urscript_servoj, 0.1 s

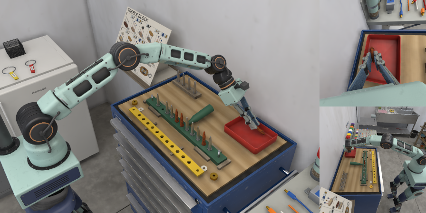R joints 2 63 -22 53 -20 46 73, 742 -308 61, 22 -60 -77, -94 -33 -1, 11. Torso joints 438. Base. Camera -55 -866 905, 43 65 -63, 81 -58 -6
servoj([0.0432, 1.1077, -0.3889, 0.9287, -0.3496, 0.8008, 1.2754])
rq_move(235)
set_torso([0.438])
set_base([0.000, 0.000, 0.0000])

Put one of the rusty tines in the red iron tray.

servoj([0.0415, 1.1120, -0.3884, 0.9367, -0.3508, 0.7856, 1.2759])
rq_move(211)
